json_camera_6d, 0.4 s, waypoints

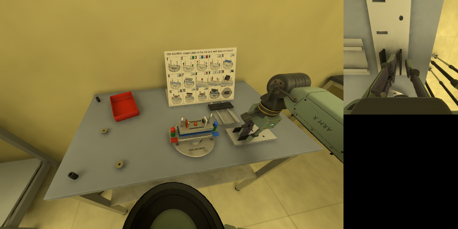R 329 89 514, 0 70 72, 17 71 -69, 22. Base. Head 2 45. Camera 1329, 0 -70 -71
{"arm": {"position": [0.329, 0.089, 0.514], "rotation": [0.985, -0.119, 0.122, 0.170, 0.705, -0.688], "gripper": 0.022}, "base": [0.000, 0.000, 0.000], "head": [0.031, 0.793]}

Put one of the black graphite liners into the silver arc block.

{"arm": {"position": [0.329, 0.089, 0.514], "rotation": [0.985, -0.119, 0.122, 0.171, 0.705, -0.688], "gripper": 0.000}, "base": [0.000, 0.000, 0.000], "head": [0.031, 0.793]}
